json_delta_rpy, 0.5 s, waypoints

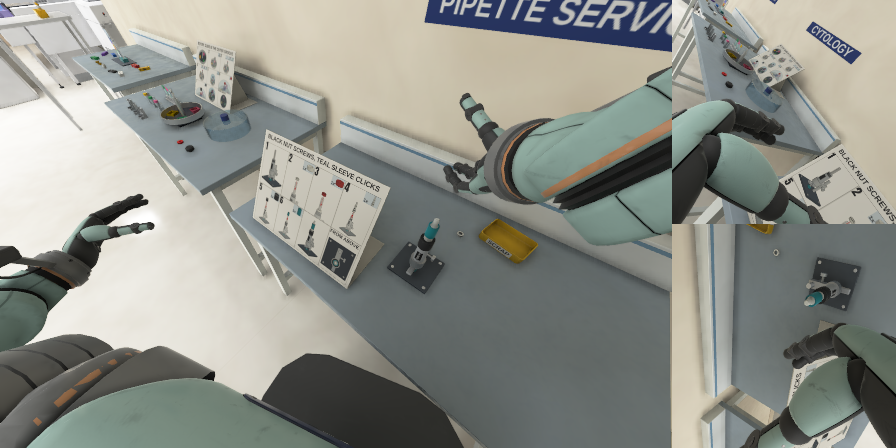R 425 -26 458, 87 49 -1, 11 -21 -97, 81, tips 13 -10 103, 18 89 104, 3 90 105. L 248 465 329, 86 -50 -9, -49 -87 9, 81, tips 13 10 103, 18 -89 104, 3 -89 105. Base. Camera 111 29 624, 59 24 -77, 34 -94 -3

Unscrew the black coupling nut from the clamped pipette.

{"right": {"position": {"x": 28.0, "y": -42.0, "z": -69.4}, "rotation": {"roll": 49.9, "pitch": 50.1, "yaw": -28.1}}, "left": {"position": {"x": 0.3, "y": -0.2, "z": 0.0}}, "base": {"forward": 0.0, "left": 0.1, "turn_left": 0.0}}
